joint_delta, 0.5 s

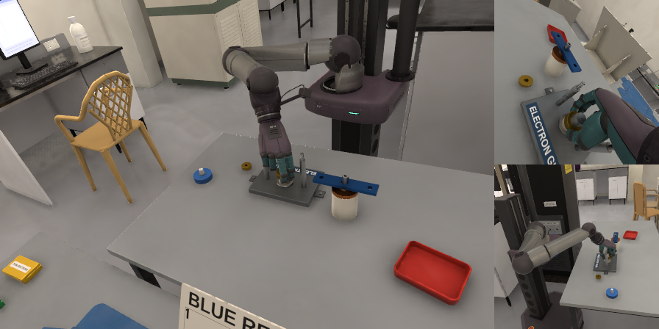R joints 65 89 100 116 90 -62 -172, 498 43 52, 1 0 -100, 72 70 0, 31, tips 14 22 124, 25 68 126, 6 68 126, -10 42 56, -22 42 51. Torso joints 638. Base. Camera 1027 425 578, -58 -56 -60, -60 79 -15

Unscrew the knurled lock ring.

R499497501501497498512508t500495500i500505500m499505500r500501500l501499501 B500500500
